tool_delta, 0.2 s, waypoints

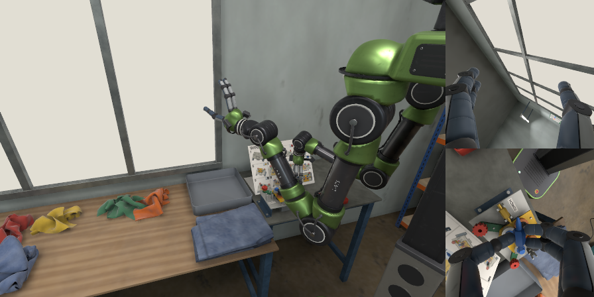R 394 746 1089, -4 95 -29, -13 -30 -95, 13, tips 0 -15 128, 12 15 129, -12 14 129. L -31 235 880, -59 -62 53, -46 79 41, 126, tips 0 75 145, 12 -74 147, -12 -74 147. Base. Camera 924, 0 45 89, 100 1 0

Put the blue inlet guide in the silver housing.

R416534517491509473487t500505497i500496498m500496499 L500500500500500500500i500500500m500500500 B500501500
